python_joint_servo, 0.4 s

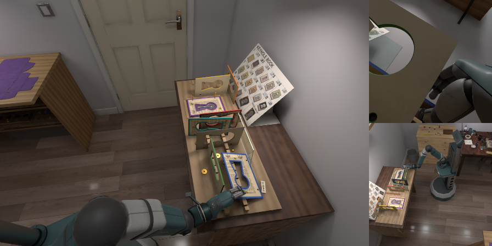R joints 5 34 124 -70 7, 680 -33 69, 82 1 -57, 57 -15 81, 28, tips 15 26 124, 24 70 126, 6 69 125. Torso joints 486. Base. Camera 400 -161 811, 27 57 -77, 90 -45 -2
arm.servo_j([0.084, 0.591, 2.169, -1.220, 0.127])
arm.gripper.move(0.028)
arm.move_thumb(0.015, 0.026, 0.124)
arm.move_index(0.024, 0.070, 0.126)
arm.move_middle(0.006, 0.069, 0.125)
torso.move(0.486)
base.move(0.000, 0.000, 0.000)

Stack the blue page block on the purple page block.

arm.servo_j([0.083, 0.591, 2.170, -1.221, 0.126])
arm.gripper.move(0.015)
arm.move_thumb(0.015, 0.032, 0.124)
arm.move_index(0.024, 0.061, 0.126)
arm.move_middle(0.006, 0.062, 0.126)
